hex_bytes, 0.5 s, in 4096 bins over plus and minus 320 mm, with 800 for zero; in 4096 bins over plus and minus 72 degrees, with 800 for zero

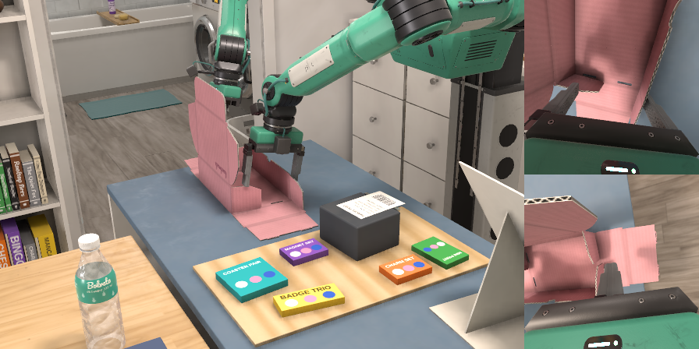R -140 573 1641, -20 95 -22, -42 12 90, 0. L -11 611 1397, -17 98 -7, 91 19 38, 108. Base. Camera 676, -2 39 92, 100 5 0

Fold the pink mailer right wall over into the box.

802A428E09456E6865FFF80280080080080080005F800800800
